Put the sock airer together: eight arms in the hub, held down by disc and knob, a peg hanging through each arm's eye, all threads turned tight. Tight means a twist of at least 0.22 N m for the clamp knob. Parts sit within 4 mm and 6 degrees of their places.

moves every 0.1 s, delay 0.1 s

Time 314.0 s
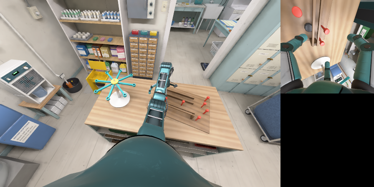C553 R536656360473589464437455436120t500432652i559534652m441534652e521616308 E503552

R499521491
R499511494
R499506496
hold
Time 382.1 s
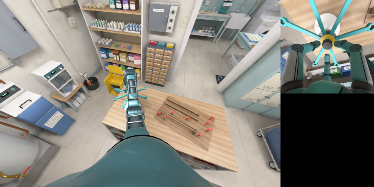C553 R476661385500600500537500407045t500469653i526515652m473515652e491622306 E503552

R500497499t500505500i496498500m504498500
R501494500t500505500m504498500
R509489500500502500500t500501500i499499500m501499500
R519487501500504500500t500507498i492495497m508495497
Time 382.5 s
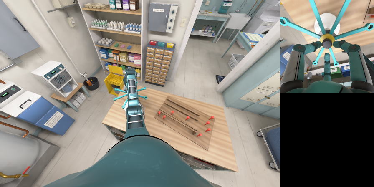C553 R477659385500600500536500407036t500474653i523513652m477513652e492621307 E503552

R536496501500507500500t500501500i499499500m502499500
R551507502500510500500t500505498i494497498m506496498
R556516501500511500500t500498501i502501502m498501502
R555518502500511500500m498501501
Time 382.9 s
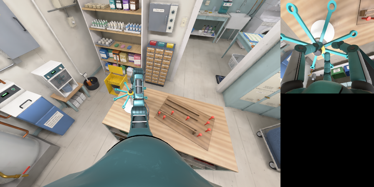C553 R493659386500600500525500403027t500478651i519511651m481511651e497622307 E503552

R546518501500509500500
R535515501500507500500
R523510501500505499500
R514505501500503499500
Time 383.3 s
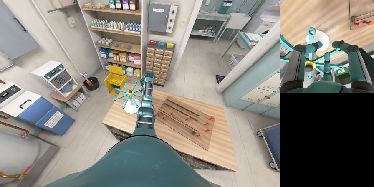C553 R512667387500600500512500401032t500475653i521512653m479512652e507623305 E503552

R506502500
hold
hold
B500500498
B500500491
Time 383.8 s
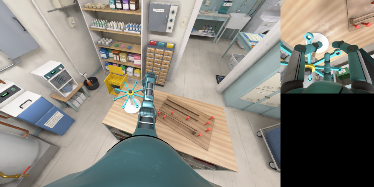C553 R513667387500600500511500401032t500475653i521512653m479512652e507623305 E503552

B500500482
B500500472
R502500500 B500500463
B500500454
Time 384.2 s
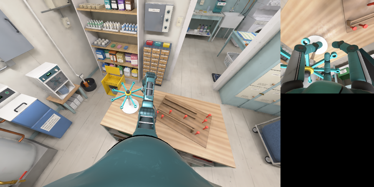C553 R514667387500600500511500401032t500475653i521512653m479512652e508623305 E503552

R502500500 B500500446
B500500439
B500500433
R501499499 B500500428
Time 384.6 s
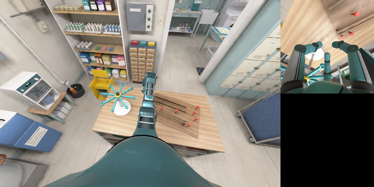C553 R514667387500600500511500401032t500475653i521512653m479512652e508623305 E503552

B500500424
B500500420
B500500418
R500500500500501500500 B500500417
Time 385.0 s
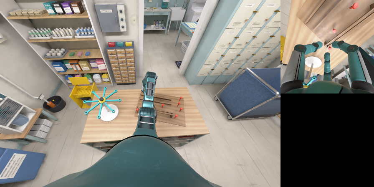C553 R514667387500600500511500401032t500475653i521512653m479512652e508623305 E503552

B500500417
R500500500 B500500418
B500500421
B500500424
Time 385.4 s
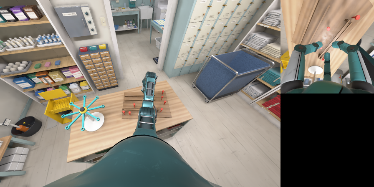C553 R514667387500600500511500401032t500475653i521512653m479512652e510623305 E503552

B500500428
B500500434
R499500500 B500500442
B500500449
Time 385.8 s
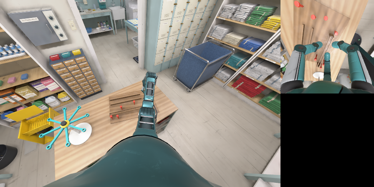C553 R514667387500600500511500401032t500475653i521512653m479512652e509623305 E503552

B500500457
R499499500 B500500465
B500500475
R498500500500499500500 B500500484
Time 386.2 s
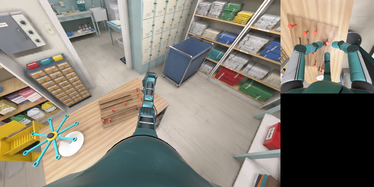C553 R514667387500600500511500401032t500475653i521512653m479512652e508623305 E503552

hold
R498500500 B492500507
B478500522
B464499537
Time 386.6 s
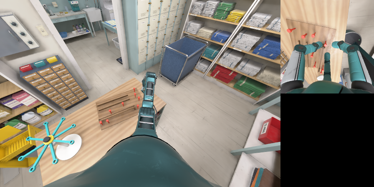C553 R513668386500600499511499401032t500475653i521512653m479512652e506623302 E503552

R498496494 B452498549
R497495493 B444497557
B441497559
B442497557
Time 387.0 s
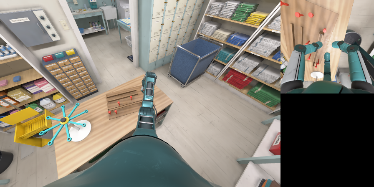C553 R513667387500600500512500401032t500475653i521512653m479512652e506623303 E503552

R502502502 B448497551
B458498542
R502502503 B471499527
B486499513
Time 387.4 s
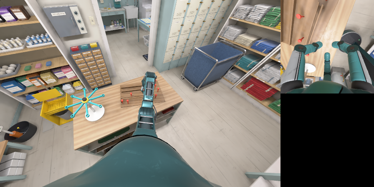C552 R513667387500600500512500401032t500475653i521512653m479512652e507623306 E503552

R503502504 B500500509
B512500518
R500503505 B520500534
B528501550
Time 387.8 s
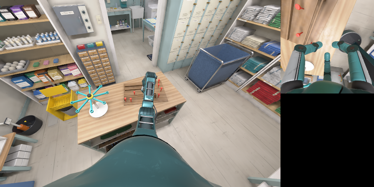C552 R514667387500600500511500401032t500475653i521512653m479512652e507623306 E503552

R496501501 B534501562
B538502570
B540502574
R499501501 B541503574
